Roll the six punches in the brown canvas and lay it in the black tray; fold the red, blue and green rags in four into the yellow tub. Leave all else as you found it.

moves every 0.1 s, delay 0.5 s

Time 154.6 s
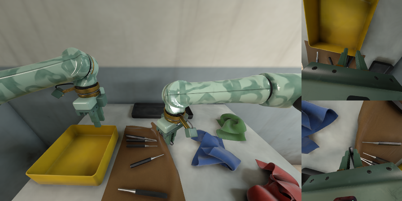C532 R519591315500600500418500443012e587524292 L450572321500600500501500600024e391531282 E500532

R502500495501510500500
R502502495501510500500
R502506495500511500500
R503511494500510500500
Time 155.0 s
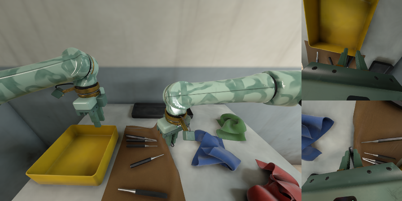C532 R520591313500600500410500457012e587522291 L450572321500600500501500600024e391531282 E500532

R503513494500509500500
R503512495500508500500
R502509496500506501500
R501506497500504500500
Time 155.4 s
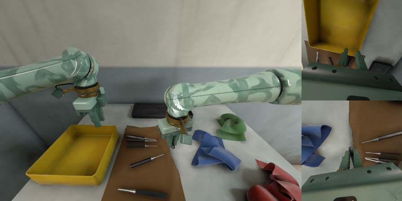C532 R521592311500600501404500472012e588520290 L450572321500600500501500600024e391531282 E500532

R500502499500502500500
hold
hold
hold
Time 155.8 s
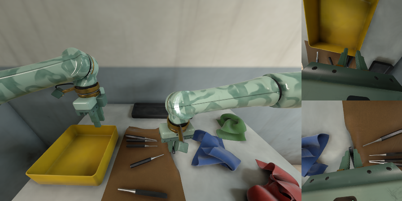C532 R522597309501600500401501486012e588521290 L450572321500600500501500600024e391531282 E500532

L502500501500501500500
L504500502500504500497
L508500504500507500500
L511500506500510500500
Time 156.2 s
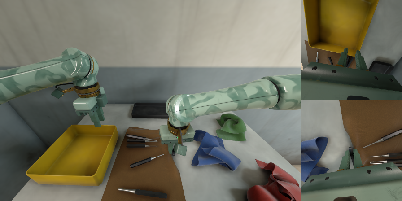C532 R522599309500600500401500489012e589522290 L450572321500600500501500600024e391531282 E500532

L513501508500512500500
L515501509500513500497
L516501510500514500500
L516501510500515500500
